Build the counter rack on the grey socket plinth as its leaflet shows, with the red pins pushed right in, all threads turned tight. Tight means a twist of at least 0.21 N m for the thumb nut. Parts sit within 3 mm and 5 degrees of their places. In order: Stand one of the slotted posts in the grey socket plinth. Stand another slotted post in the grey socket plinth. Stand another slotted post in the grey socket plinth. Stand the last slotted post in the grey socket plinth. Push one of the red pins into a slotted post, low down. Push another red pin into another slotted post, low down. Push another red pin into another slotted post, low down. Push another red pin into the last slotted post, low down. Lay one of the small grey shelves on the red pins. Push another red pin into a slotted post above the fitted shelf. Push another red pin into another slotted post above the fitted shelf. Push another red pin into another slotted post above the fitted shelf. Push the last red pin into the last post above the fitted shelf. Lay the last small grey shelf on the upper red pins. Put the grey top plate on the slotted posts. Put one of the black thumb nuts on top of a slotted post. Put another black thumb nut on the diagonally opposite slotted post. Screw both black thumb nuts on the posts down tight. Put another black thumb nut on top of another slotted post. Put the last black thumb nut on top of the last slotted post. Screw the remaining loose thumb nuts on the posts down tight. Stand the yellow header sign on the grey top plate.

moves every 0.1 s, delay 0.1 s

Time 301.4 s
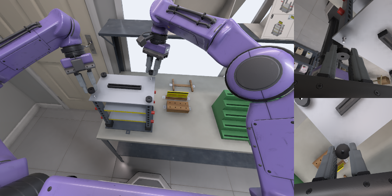C551 R501588354485597480419500558027e548538291 L440588327518590460591500542025e379557286 E506552

R500512500 L500511500
R500516501 L499515500
R499516501 L499515500
R500514501 L500514500
R500513500 L500513500
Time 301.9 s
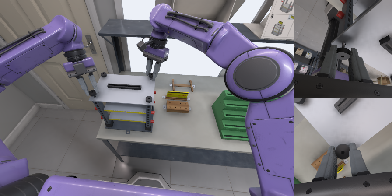C551 R501593354485597480419500558027e548539291 L440592327518590460591500542025e378559285 E506552

R500509499
L500505500
hold
L500502500
L500502500500500500500
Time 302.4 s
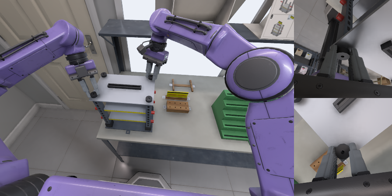C551 R501595354485597480419499558027e549539292 L440595327518590460591500542025e378561286 E506552

hold
R500502500500500500514 L500502500500500500516
hold
hold
hold
R501499500502500498500e502499499 L500499499503500501500
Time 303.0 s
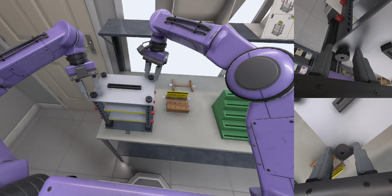C551 R501596354485597480419499558041e549539291 L440595327518590460591500542041e378561285 E506552

R501500500506500496500 L500500500507500503500
R500500500510500493500 L500501500511500505500
R500499499513500491500 L501501500514500506500
R500499499513500491500 L500501499516500507500
R500499499512500492500 L500501499516500507500
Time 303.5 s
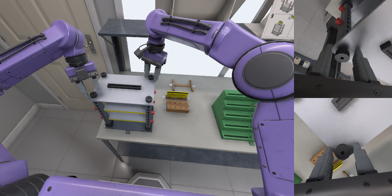C551 R501596354493599490419500558041e549535289 L440595327513595471591500542041e377561284 E506552

R500500500508500494500 L500501499516500508500
R500500500505500496500 L501501500516500508500
L501500500515500507500
L500500500513500506500
L500499500509500504500
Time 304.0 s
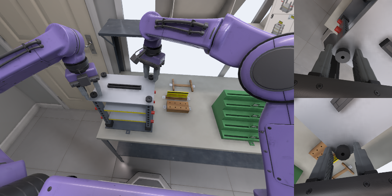C551 R501596354500600500419500558041e547530285 L440596327503600494591500542041e375561281 E506552

hold
L500500500502500501500
hold
hold
R501500500 L500500500
R501500500500496500500 L500500500500497500497
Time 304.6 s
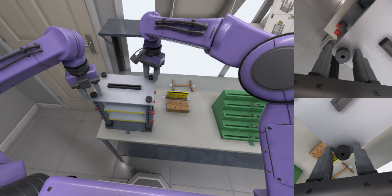C551 R501595354500600500419500558041e547530285 L440596327500600500591500542041e374561280 E506552

R500500500500478500500 L500500500500483500497
R500500500500457501500 L500500500500466500500e500498499
R500500500500440501500 L500500500500453500500
R500500500500433501500e517513511 L501500500500448500500
R500500500500431500500 L501500500500446500500
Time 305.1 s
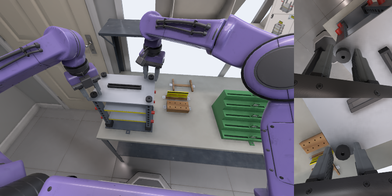C551 R501595354499600500403499524041e550531286 L440596327500600500575500566038e374560279 E506552

R500500500501431500500 L500499500500446500500
R500500500501431500500e514514511 L500499500500446500500
R500500500501431500500 L500499499500446500500e500495498
R500500500500431500500 L500500499500446500500
R501500500500431500500 L500500500500446500500
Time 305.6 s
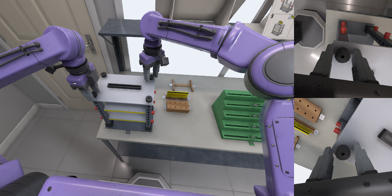C551 R500595354500600500426500432041e556537291 L440596327500600500507500600038e374557278 E506552

R501500500500431500500e510517509 L500500500500446500500
R500500500500431500500 L500500500500446500500
R500500500501431501500 L500500500500446500500
R500500500501431501500e508519509 L501500500500446500500
R500500500501431501500 L500499500501446500500
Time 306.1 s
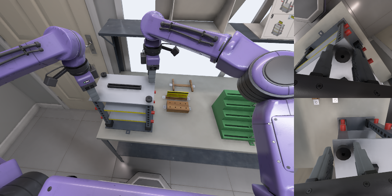C551 R501595354500600499516500401041e560544294 L440596327500600500436500576038e374554277 E506552

R501500500501431500500 L500499500501446500500e501494497
R500500500501431500500 L500499500500446500500
R500500500501431500500e502521508 L500500500500446499500
R500500500500431500500 L500500500500446499500
R500500500500435500500 L500500500500449500500
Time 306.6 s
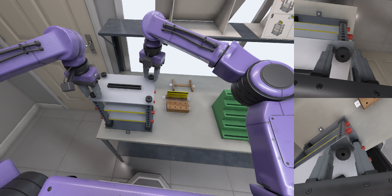C551 R501595354499600500591501459041e562551297 L440596327500600500400500510038e375550275 E506552

R501500500500453500500 L500500499500463500500
hold
R500500500500491500500
hold
L500500500500500500500
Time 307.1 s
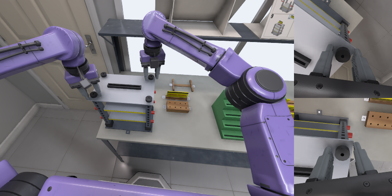C551 R501595354500600500598501519041e562556299 L440596327500600500407500463038e375547274 E506552

R500500499500500500460 L500500500500500500462
Re501504501
hold
hold
R500500500500504500500 L500500500500504500500
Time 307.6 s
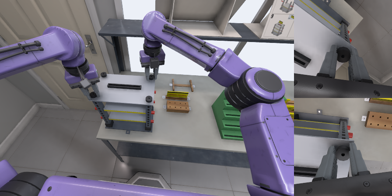C551 R501595354500600499598501520027e562557299 L440596327500600500407500462025e375547274 E506552

R500500500500522500500 L500500500500522500500e499507503
R500500500500543500500 L501500500500543500500
R500500500500560500500 L501500500500560500500
R500500500500567500500e499480494 L500500500500567500500e498513506
R500500500500569500500 L500500500500569500500
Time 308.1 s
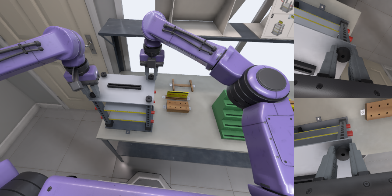C551 R501595354499600500598500482027e562553298 L440596327500600500400500499025e375549275 E506552

R500500500500569500500 L500500500500569500500
R500500500499569500500e495482493 L500500500500569500500
R500500500499569500500 L500500500500569500500
R500500500499569500500 L500500500500569501500e499511505
R500500500499569499500 L500500500500569501500
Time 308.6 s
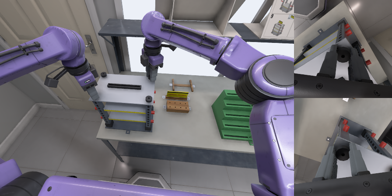C551 R500595354499600500540500408027e561545295 L440596327500600500444500583025e374554277 E506552

R500500500499569499500e491484492 L500500500500569500500
R500500500499569499500 L500500500500569500500
R500500500500569500500 L500500500500569500500e500511505
R500500500500569500500 L500500500500569501500
R500500500499569500500e488486491 L500500500500569500500
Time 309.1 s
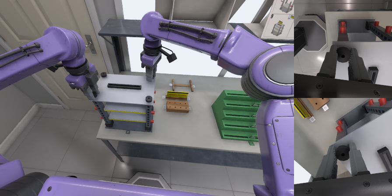C551 R500596354500600500445500416027e557538292 L440596327500600500538500593025e374558279 E506552

R500500500499569500500 L500500500500569500500
R500500500499569500500 L500500500500569500500
R501500500500569500500e486488491 L500500500500569501500e499511505
R501500501500569499500 L500500500500569500500
R501500501500569499500 L500500500500569500500
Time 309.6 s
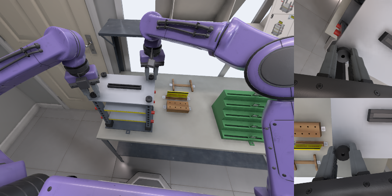C551 R500596354499600500400499499027e551532287 L440596327500600500598500520025e374562280 E506552

R501500500499569499500 L500500500500569500500
R501500500500569499500e484492490 L500500500501569500500
R501500500500569499500 L500500500500569500500
R501500500500569499500 L500500500500569500500e502512505
R501500500499569499500 L501500500500569500500
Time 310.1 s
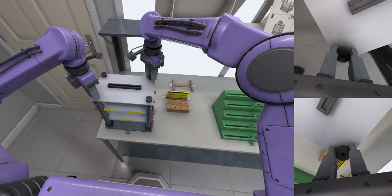C551 R500595354499600500444500583027e545529283 L440596327500600500571500429025e374566282 E506552

R501500500499565500500e486497493 L501500500501566500500
R501500500499547500500 L501500500501547500500
R501500500500526500500 L501500500500526500500
hold
hold
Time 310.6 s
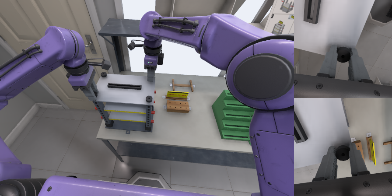C551 R501595354499600500520500598027e539527281 L440596327500600500499500400025e375570283 E506552

hold
hold
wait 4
R501500499500500500513 L502500500501500500514
hold
hold
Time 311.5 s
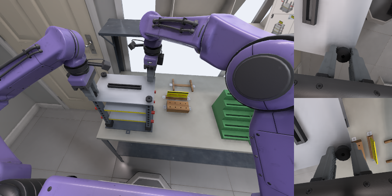C551 R501596354499600500522500598040e539527281 L440596327500600500497500400040e375570283 E506552

L500499500500500500500
R500500500500487500500 L499500500500488500500
R500500500500465500500 L499500500500466500500
R500500500500445500500e516505509 L500500500500445500500e499492497
R500500500500433500500 L501499500500433500500
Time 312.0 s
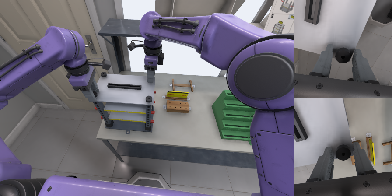C551 R501596354499600500509500600040e540527281 L440596327500600500509500400039e375569283 E506552

R500500500500429500500 L501499500500429500500
R500500500500427500500 L500499500500428500500
R500500500501427501500e520509511 L499500500500428500500e498491495
R500500500500427501500 L500500499500428499500
R501500500500428501500 L500500499500428499500
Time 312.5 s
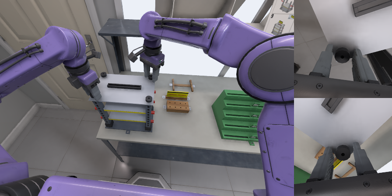C551 R500595354500600500422500562040e547530285 L440596327500600500588500453039e374565281 E506552

R501500500500428500500e517513512 L501500500500428500500
R500500500501428500500 L500500500500428500500
R500500500501428500500 L500499500500428500500e500491497
R500500500501428501500 L500499500500428500500
R500500500500428500500 L500500500500428500500
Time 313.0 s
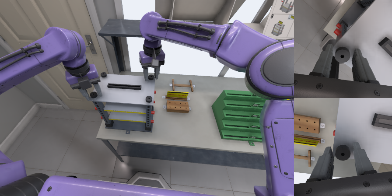C551 R500596354500600500406500465040e554535290 L440596327500600500586500551039e374561280 E506552

R500500500500427500500e512518510 L500500500500428500500
R500500500500427500500 L500500500500428500500
R500500500500428500500 L500499499500428500500e501491497
R501500500500428500500 L500500500500428500500
R500500500501428501500e509521509 L500500500500428500500
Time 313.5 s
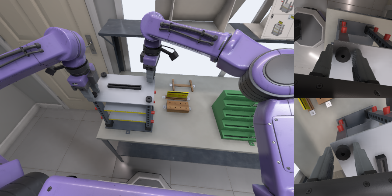C551 R501596354500600500483500401040e559542294 L440596327500600500501500600039e374556278 E506552

R500500500501428501500 L500500500500428500500
R500500500501428501500 L500499500500428500500
R500500500501428500500e504521508 L501499500500428500500e502489496
R500500500501427500500 L500500500500427500500
R500500500500427500500 L500500500500428500500
